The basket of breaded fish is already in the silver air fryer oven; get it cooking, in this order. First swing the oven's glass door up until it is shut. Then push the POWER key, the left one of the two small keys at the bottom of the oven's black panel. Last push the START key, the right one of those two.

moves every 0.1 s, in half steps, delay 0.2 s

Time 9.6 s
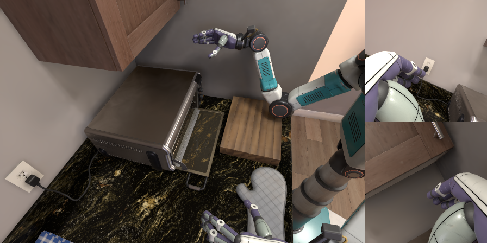C547 R513596439413522455450468581093t515490622i521603619m504605623r487605619l472601598e601665417 L517618287460536584590529531093t515510622i521397619m504395623r487394619l472398598e600677272

hold
R502494500 L502494500e508494490
R502480500e500482500 L502480500e518476475
R502462500e502466501 L502464500e525458467
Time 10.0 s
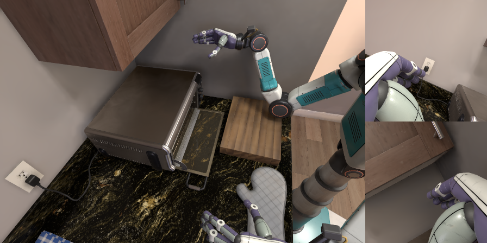C547 R513596439413522455450468581093t515490622i521603619m504605623r487605619l472601598e601665417 L517617287460536584590529531093t515510622i521397619m504395623r487394619l472398598e600677272

R502452500e500454502 L502452500e522448466
R502448500e497452503 L500448500e518444465
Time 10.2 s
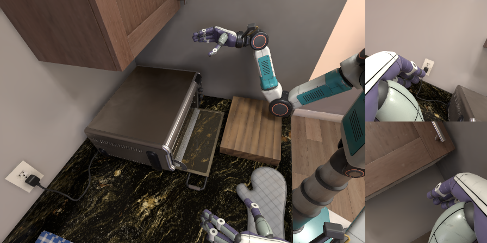C547 R513592439413522455450468581093t515490622i521603619m504605623r487605619l472601598e601663417 L517614287460536584591529531093t515510622i521397619m504395623r487394619l472398598e602675269

R500454500e499456502 L500454500e516448473
R500460500e502460500 L500460500e515454484
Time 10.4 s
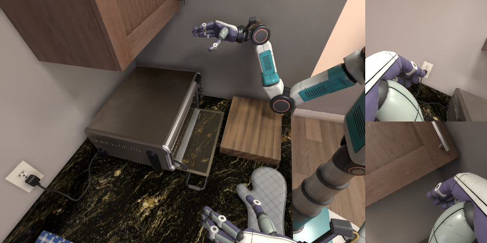C547 R513587439413522455450468581093t515490622i521603619m504605623r487605619l472601598e601657417 L517609287460536584590529531093t515510622i521397619m504395623r487394619l472398598e604669265

R500460500e502460500 L500460500e515454484
R500464500e504462499 L500464500e518454483
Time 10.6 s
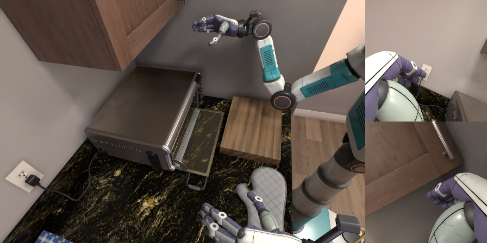C547 R513582439413522455450468581093t515490622i521603619m504605623r487605619l472601598e601652417 L517604286460536584591529531093t515510622i521397619m504395623r487394619l472398598e606663262

R500478500e509472496 L502476500e524460488
L502492500e518480489
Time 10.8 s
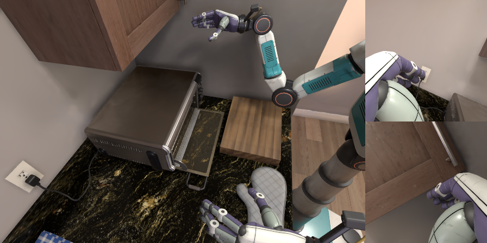C547 R513577439413522455450468581093t515490622i521603619m504605623r487605619l472601598e601648417 L517599287460536584591529531093t515510622i521397619m504395623r487394619l472398598e607658260

Le507496494
hold
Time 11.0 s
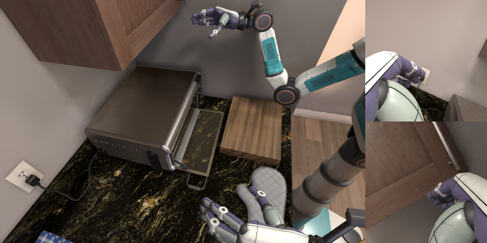C547 R513575439413522455450468581093t515490622i521603619m504605623r487605619l472601598e602644417 L517597287460536584590529531093t515510622i521397619m504395623r487394619l472398598e610653258

hold
hold
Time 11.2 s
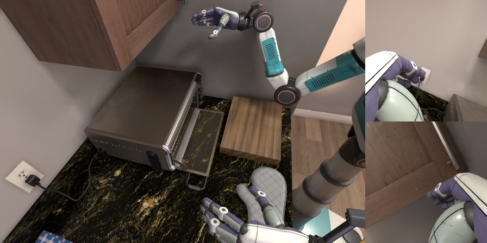C547 R513576439413522455450468581093t515490622i521603619m504605623r487605619l472601598e602644417 L517598287460536584591529531093t515510622i521397619m504395623r487394619l472398598e611652258

hold
Ri498500500m500490501r500496501
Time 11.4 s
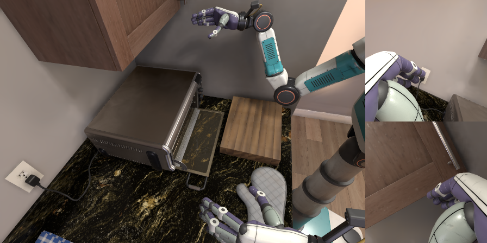C547 R513576439413522455450468581093t515490622i521603619m504605623r487605619l472601598e602644417 L517598287460536584591529531093t515510622i521397619m504395623r487394619l472398598e611652257

Ri497500500m500468497r500473503l501488505
Ri495500500m501444480r501446490l504462505
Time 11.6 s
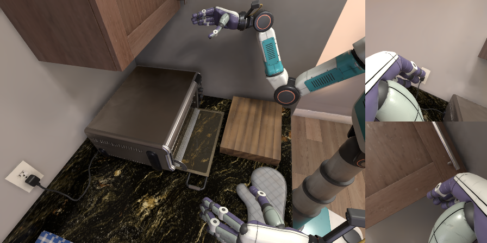C547 R513576439413522455450468581093t515490622i521603619m504605623r487605620l472601598e602644417 L517598287460536584590529531093t515510622i521397619m504395623r487394619l472398598e611652257

Rm502449469r503439468l508441489
Rm501469473r504456458l508448470
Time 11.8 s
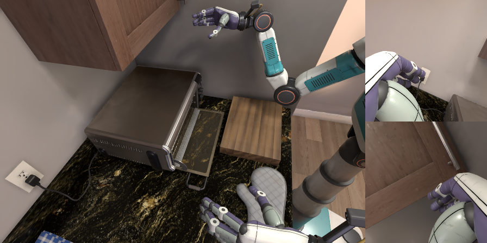C547 R513576439413522455450468581088t515490622i519603619m504582622r487587623l472594602e602644417 L517598287460536584590529531093t515510622i521397619m504395623r487394619l472398598e611652257

Rr502481473
Rm501495492r501495490l503491484
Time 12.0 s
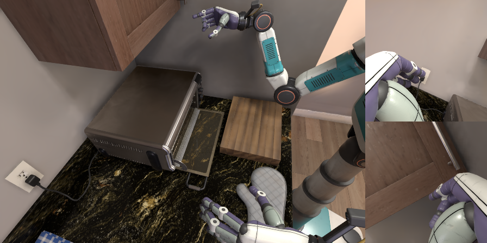C547 R513576439413522455450468581069t515490622i516603619m505545600r489542601l477550598e602644417 L517598287460536584590529531093t515510622i521397619m504395623r487394619l472398598e611652257

Rm501496494r500499497
Rl502499498
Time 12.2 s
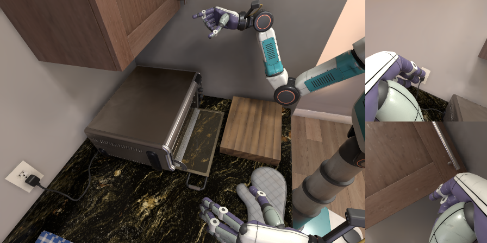C547 R513576439413522455450468581066t515490622i516603619m506540592r491532583l480534577e602644417 L517598287460536584590529531093t515510622i521397619m504395623r487394619l472398598e611652257

Rm500499498r500499497l501499497 Li499500500m500510501r500504501
Li497500500m500532497r500527503l501512505
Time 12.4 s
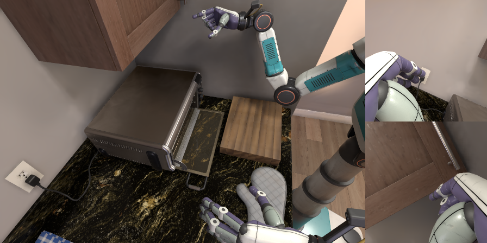C547 R513576439413522455450468581065t515490622i516603619m506537588r491532582l481533575e602644417 L517598287460536584590529531093t515510622i521397619m504395623r487394619l472398598e611652257

Rr500500498l501500498 Li495500500m501556480r501555491l504538505
Lm502551469r503561468l507559489
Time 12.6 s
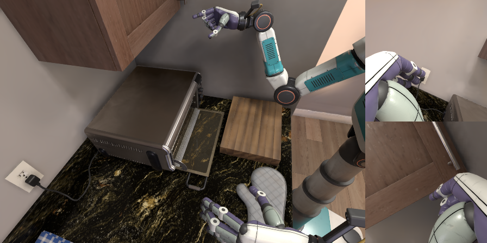C547 R513576439413522455450468581065t515490622i516603619m506536587r491531581l481532573e602644417 L517598287460536584590529531093t515510622i521397619m504402624r487398620l472399599e611652257

Rr500500498l501500499 Lm501531473r504544458l508552470
Li499500500r502518473l505529473
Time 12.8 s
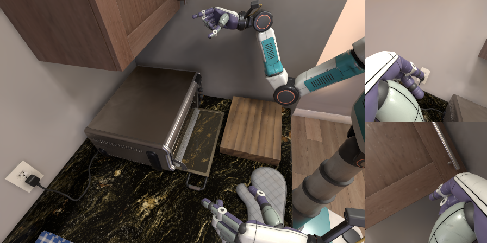C547 R512576439413522455450468581065t515490622i516603619m506536587r491531580l481532572e602644417 L517598287460536584591529531076t515510622i517397619m505442613r488438618l474425605e610652258

L504498499m501505492r501504490l503509484
L499498502m501504494r500501497
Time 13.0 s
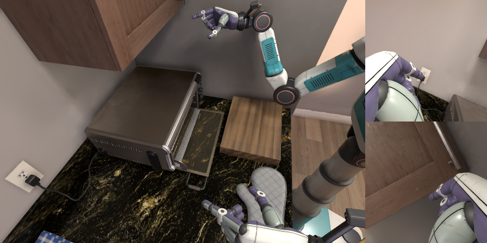C547 R512576439413522455450468581065t515490622i516603619m506536587r491531579l482532571e602644417 L517598286459536584590529531067t515510622i516397619m506459594r491466587l479463584e611652257

L497500505r500501497l501501498
L497504505500500498500m500501498r500501497l501501498
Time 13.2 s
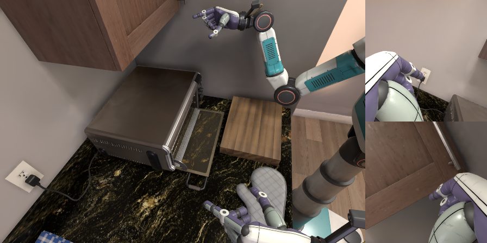C547 R513576439413522455450468581065t515490622i516603619m506536587r491531579l482532571e602644417 L517598286460536584590529531065t515510622i516397619m506462590r491467583l480466576e611652257

L494514510500500494500r500501497l502501497
R503496497 L488528519501498487500l501501498
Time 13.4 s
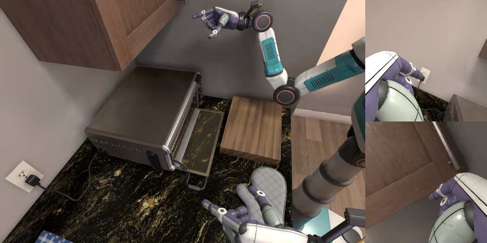C547 R512576439413522455450468581065t515490622i516603619m506536587r491531579l482532571e602644417 L517598287460536584591529531065t515510622i516397619m506464587r491468582l480467575e610652257

R497500497 L480542528502496483500r500500498l501500498
L474554537501496479500
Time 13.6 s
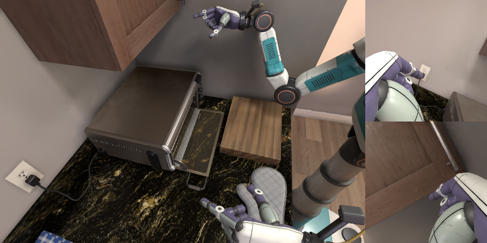C547 R514575439413522456451468581065t515490622i516603619m506536587r491531579l482532571e602644417 L516600289461537584592526531065t515510622i516397619m506464587r491469580l481468573e610652257

R500500500 L475566548500496475500e495500503
L477576555499496471500r500500499l501500499e495500503
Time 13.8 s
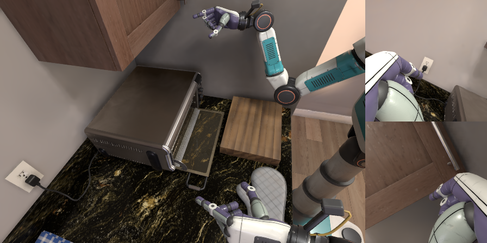C547 R513576439413522455450468581065t515490622i516603619m506536587r491531579l482532571e602644417 L513606292463539584593519532065t515510622i516397619m506464587r491469579l481468572e610653258

L479586563497494470500e494502508
R500498500 L482592568495490470500e494502510
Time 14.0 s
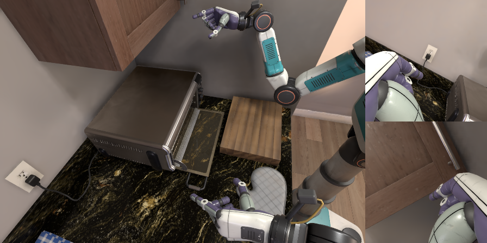C547 R513576439413522455450468581065t515490622i516603619m506536587r491531579l482532571e602644417 L510614298466543584594509534065t515510622i516397619m506464587r491469579l481468571e610653259

L489598571493488471500e494504510
L498602575493488471500e494504510
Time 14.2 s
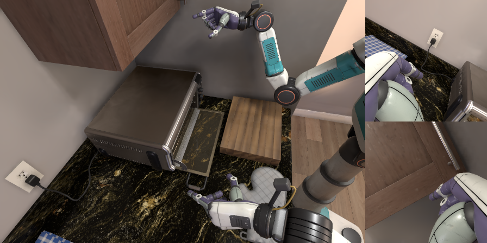C547 R513576439413522455450468581065t515490622i516603619m506536587r491531579l482532571e602644417 L508624305469548582593499536065t515510622i516397619m506464587r491469578l481468571e609653260

L508602574491488473500e494504510
R500500500 L517600574488488478500e497506511
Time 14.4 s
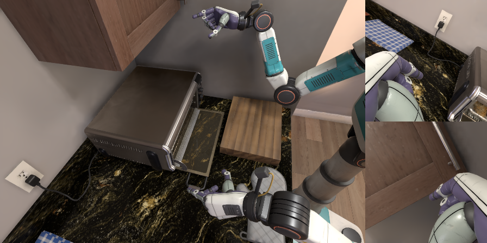C547 R513576439413522455450468581065t515490622i516603619m506536587r491531579l482532571e602644417 L507636313471553579591489541065t515510622i516397619m506464587r491469578l481468570e608654261

L524596572487488483500e497506511
L532588570488488486500e499504511
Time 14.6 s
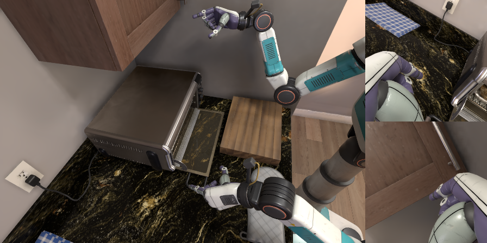C547 R513576439413522455450468581065t515490622i516603619m506536587r491531579l482532571e602644417 L508647322473559576587482545065t515510622i516397619m506464587r491469578l481468570e608654262

L539582564489490490500e498504509
L544574559490490494500e500506508
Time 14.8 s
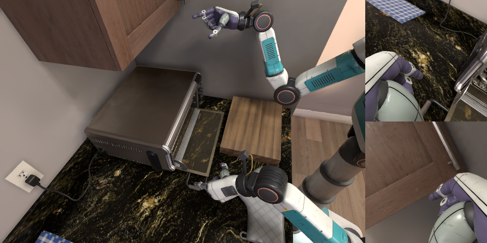C547 R513576439413522455450468581065t515490622i516603619m506536587r491531579l482532571e602644417 L511658330473564572584479550065t515510622i516397619m506464587r491469578l481468570e608655263

L547564554491492498500e500504508
L546552550492494500500e500502508
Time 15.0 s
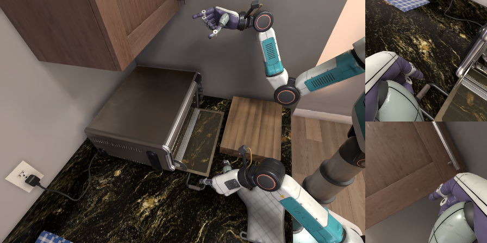C547 R513576439413522455450468581065t515490622i516603619m506536587r491531579l482532571e602644417 L516667337473568568581478554065t515510622i516397619m506464587r491469578l481468570e608656265

L544544545494496501500e500502506
L543536539497498503500e501504504
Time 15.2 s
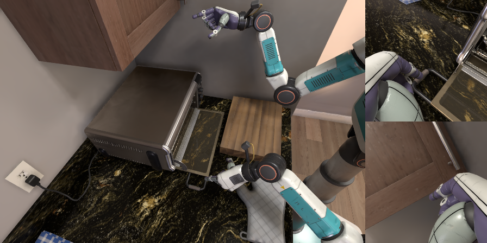C547 R513576439413522455450468581065t515490622i516603619m506536587r491531579l482532571e602644417 L521674343471570565579480557065t515510622i516397619m506464587r491469578l481468570e608656265

L539528531497498505500e503504503
L533520525e501502504
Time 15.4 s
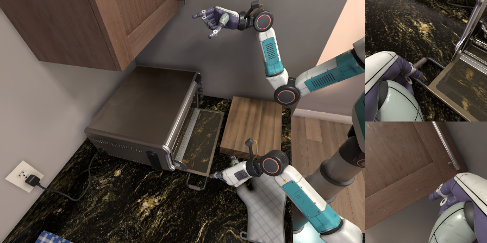C547 R513576439413522455450468581065t515490622i516603619m506536587r491531579l482532571e602644417 L525679347469571563579482559065t515510622i516397619m506464587r491469578l481468570e608657266

L525514518499500502500e500500502
L516508513499500502500
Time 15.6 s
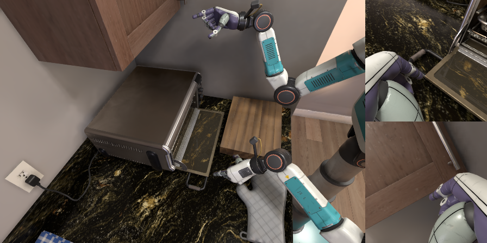C547 R513576439413522455450468581065t515490622i516603619m506536587r491531579l482532571e602644417 L529682351467571562578484560065t515510622i516397619m506464587r491469578l481468570e608657267

L508504506500500502500
hold
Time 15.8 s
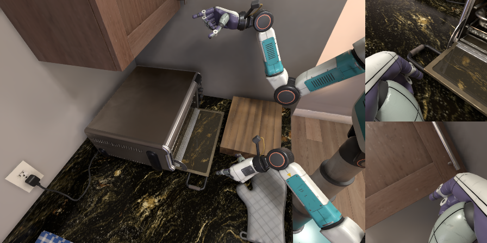C547 R513576439413522455450468581065t515490622i516603619m506536587r491531579l482532571e602644417 L532683352466571562578485560065t515510622i516397619m506464587r491469578l481468570e608657267

hold
hold
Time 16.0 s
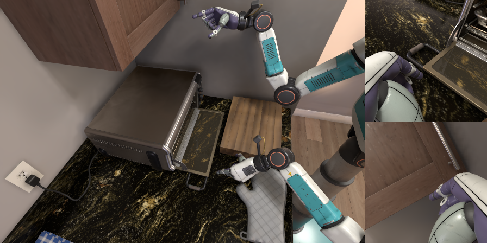C547 R513576439413522455450468581065t515490622i516603619m506536587r491531579l482532571e602644417 L532684353466571562579485560065t515510622i516397619m506464587r491469578l481468570e609658268

L494510500500502500500e493496496
L487524499e491496496
L480536501
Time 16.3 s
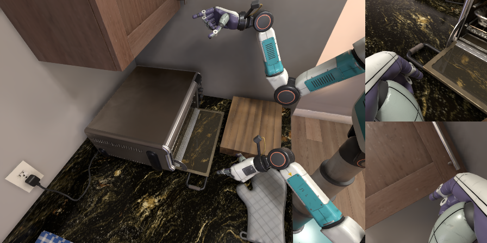C547 R513576439413522455450468581065t515490622i516603619m506536587r491531579l482532571e602644417 L532684353466571562579485560065t515510622i516397619m506464587r491469578l481468570e609658268

L475538506
L475528508
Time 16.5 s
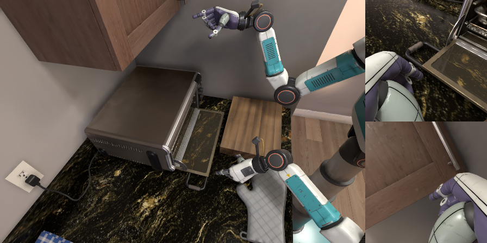C547 R513576439413522455450468581065t515490622i516603619m506536587r491531579l482532571e602644417 L531686353466571562579485559065t515510622i516397619m506464587r491469578l481468570e608657267

L479514507
L483504504
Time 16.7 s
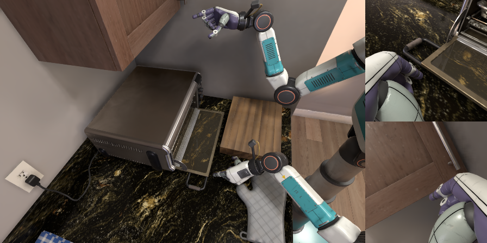C547 R513576439413522455450468581065t515490622i516603619m506536587r491531579l482532571e602644417 L528691354466571562579485559065t515510622i516397619m506464587r491469578l481468570e607658269

L486500503
L490494502i499500500
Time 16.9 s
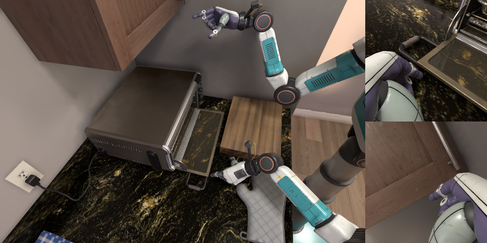C547 R513576439413522455450468581065t515490622i516603619m506536587r491531579l482532571e602644417 L525693355466571562579485559065t515510622i516397619m506464587r491469578l481468570e606658271

R502502500 L494486501
R506518499500502498500e519512510 L495472503
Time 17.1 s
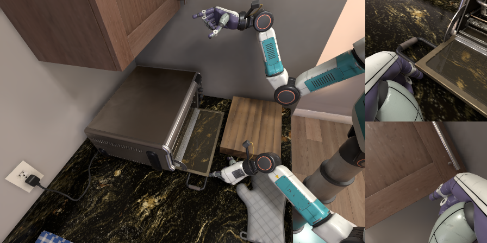C547 R513576439413522455450468581065t515490622i516603619m506536587r491531579l482532571e602644417 L524693355466571562579486559065t515510622i516397619m506464587r491469578l481468570e605658271

R512538497499506494500e538524519 L492458502i502498500e481492497
R516560496498508490500e553534522 L490448502501502504500e478492495
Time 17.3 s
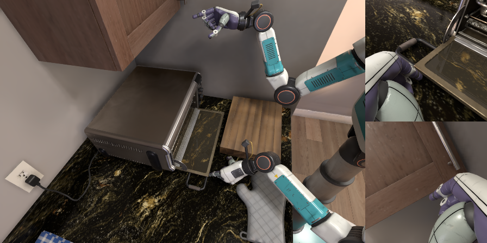C547 R513576439413522455450468581065t515490622i516603619m506536587r491531579l482532571e602644417 L523692355467571562579485560064t515510622i514398619m506464587r491469578l481468570e605658272

R519574493495510489500e566538523 L485444506503502505500i504496499e479494497
R521588493495512487500e577538528 L477438508504502507500i505496499e476492502
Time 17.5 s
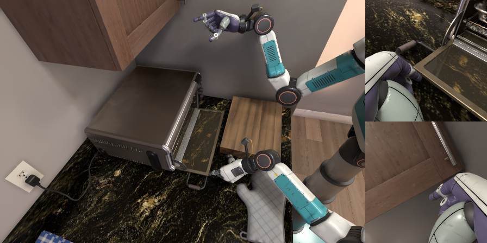C547 R514580439413524457451470582065t515490622i516603619m506536587r491531579l482532571e606647419 L523688355467571562579485560063t515510622i512399619m506464587r491469578l481468570e603658271

R523596492497512486500e584534532 L469436510504502507500i506495499e470492505
R522598490497512486500e583528529 L464440511503502505500i507495499e466492511
